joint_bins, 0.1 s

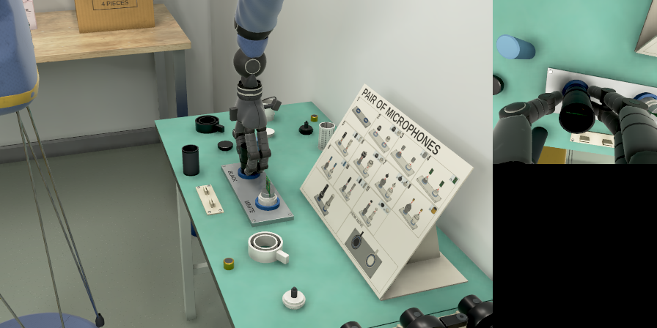R joints 101 31 -132 114 -52 -5 -104, 638 -169 848, -1 0 -100, 3 -100 0, 43, tips 0 -33 177, 15 32 178, -15 32 178. Torso joints 798. Base. Camera 138 -1417 1576, 32 82 -48, 93 -37 0

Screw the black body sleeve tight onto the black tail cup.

131 125 123 129 131 128 101 70 128 128 128 128 128 128 128 128 128 127 128 128 128
